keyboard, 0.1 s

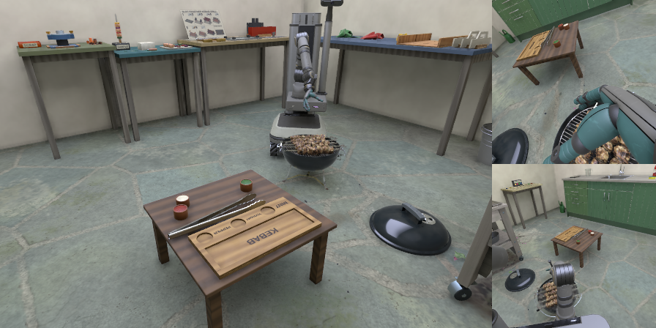R 409 499 1793, 56 51 -66, -83 41 -38, 81, tips 13 -10 103, 18 89 104, 3 90 105. Base. Camera 1019, 0 44 90, 100 1 0

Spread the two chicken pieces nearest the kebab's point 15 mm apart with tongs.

B 6 -30 2.2
